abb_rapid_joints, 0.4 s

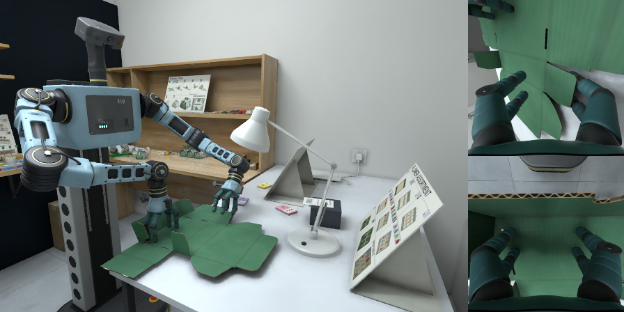R joints 54 25 -89 99 52 -80 -15, 393 -40 761, 8 0 -100, -2 100 0, 89, tips 18 -53 131, 19 52 131, -19 51 131, -19 -52 131. L joints 40 34 -49 65 92 -68 -80, 529 143 787, 2 -66 -75, -2 75 -66, 60, tips 19 38 131, 19 -37 131, -19 -38 131, -19 38 131. Torso joints 703. Base. Camera 1018 -640 1212, -48 85 -21, 87 49 1
T_ROB_R: MoveAbsJ [54.4,24.9,-88.8,98.9,51.6,-80.4,-14.6], vmax, fine, tool0;
T_ROB_R: g_MoveTo 88.9;
T_ROB_R: Set_thumb [18.4,-52.8,130.7];
T_ROB_R: Set_index [18.6,52.3,131.1];
T_ROB_R: Set_middle [-18.6,51.5,131.0];
T_ROB_R: Set_ring [-18.6,-52.5,130.6];
T_ROB_L: MoveAbsJ [40.2,33.6,-48.7,65.5,92.1,-68.4,-80.0], vmax, fine, tool0;
T_ROB_L: g_MoveTo 59.6;
T_ROB_L: Set_thumb [18.7,38.4,130.9];
T_ROB_L: Set_index [18.6,-37.4,130.9];
T_ROB_L: Set_middle [-18.6,-38.0,131.2];
T_ROB_L: Set_ring [-18.6,37.5,131.1];
Set_torso [702.7];
Set_base [0.0,0.0,0.0];

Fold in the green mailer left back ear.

T_ROB_R: MoveAbsJ [54.3,23.5,-88.2,94.1,55.9,-80.2,-18.3], vmax, fine, tool0;
T_ROB_R: g_MoveTo 87.4;
T_ROB_R: Set_thumb [18.4,-51.9,131.1];
T_ROB_R: Set_index [18.6,52.2,131.6];
T_ROB_R: Set_middle [-18.6,52.3,131.2];
T_ROB_R: Set_ring [-18.6,-51.5,131.0];
T_ROB_L: MoveAbsJ [43.8,33.9,-52.1,72.3,85.4,-69.8,-68.7], vmax, fine, tool0;
T_ROB_L: g_MoveTo 59.2;
T_ROB_L: Set_thumb [18.7,38.1,130.9];
T_ROB_L: Set_index [18.6,-37.8,131.0];
T_ROB_L: Set_middle [-18.6,-38.4,131.3];
T_ROB_L: Set_ring [-18.6,37.9,131.1];
Set_torso [701.7];
Set_base [-0.2,-0.1,0.0];
